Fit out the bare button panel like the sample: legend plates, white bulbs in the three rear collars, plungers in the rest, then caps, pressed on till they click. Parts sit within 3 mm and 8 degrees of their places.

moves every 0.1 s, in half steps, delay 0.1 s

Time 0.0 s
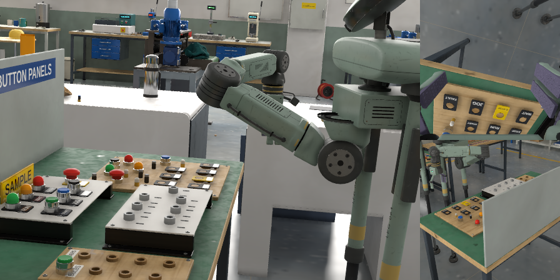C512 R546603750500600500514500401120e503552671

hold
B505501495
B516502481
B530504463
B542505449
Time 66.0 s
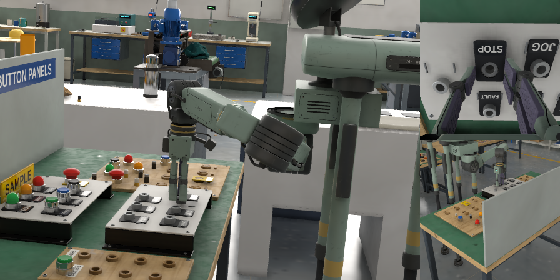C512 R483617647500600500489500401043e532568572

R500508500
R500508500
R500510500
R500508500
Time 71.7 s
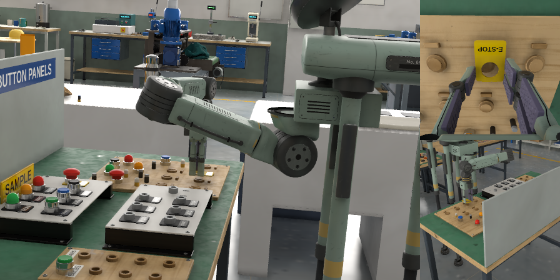C512 R492623731500600500489500401043e468559642

R476480409
R475486407
R477490406
R477492406
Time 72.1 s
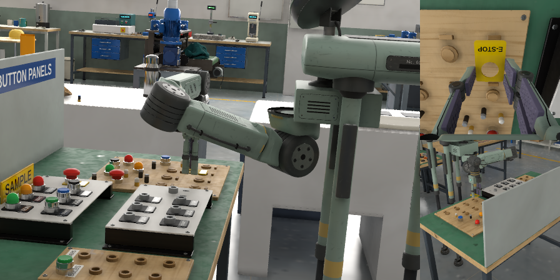C512 R487618713500600501489501401043e474561621

R477490406
R477490406
R475492405
R477492406e568518425
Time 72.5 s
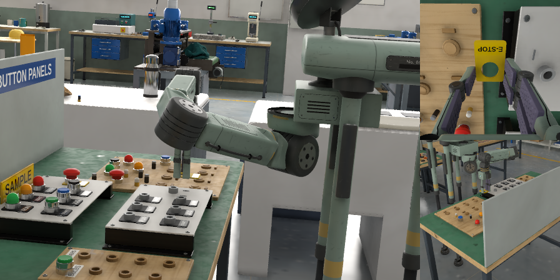C512 R482615690500600501489501401043e485567600

R478496415e577490436
R481500428e568488451
R487506452e544502468
R494512479
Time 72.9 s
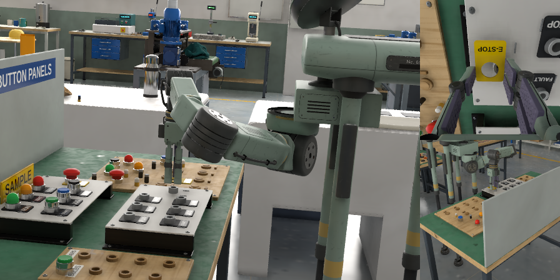C512 R478614673500600500489500401043e501569585

R499510496
R500504500
hold
hold
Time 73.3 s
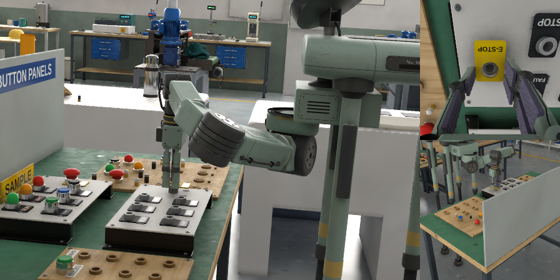C512 R477616669500600500488500401043e503570584

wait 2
R498502501
R498506501
R500508500
R502510499
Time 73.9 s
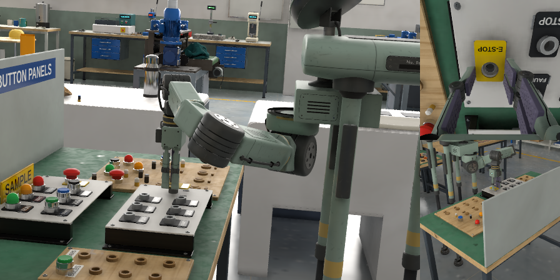C512 R476617669500600500489500401043e502570584

R500510500
R500510500
R500510500
R500510500
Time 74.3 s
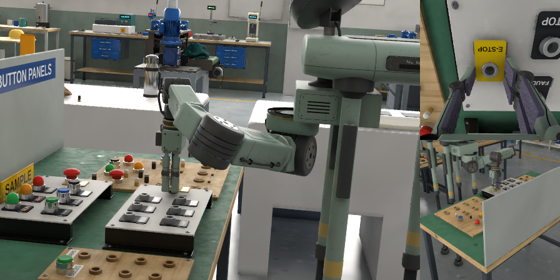C512 R476619669500600500489500401043e502571583

R500510500
R500508500
hold
hold
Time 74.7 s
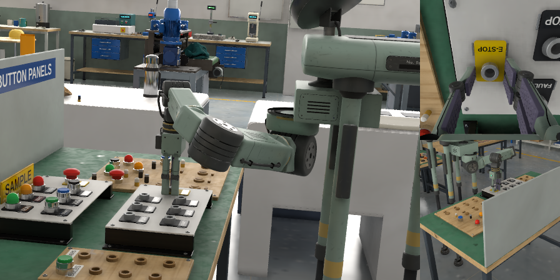C512 R476621669500600500489500401043e502572583

hold
R500500500500500500511
hold
hold
hold
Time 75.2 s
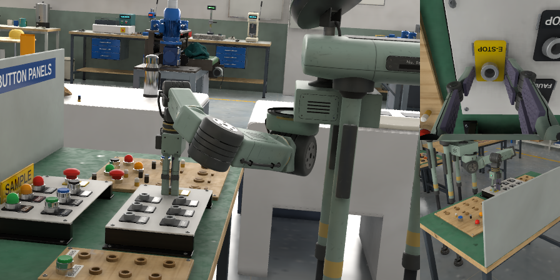C512 R476621669500600500489500401051e502572583

hold
hold
R500492500
R500478500
R493468511
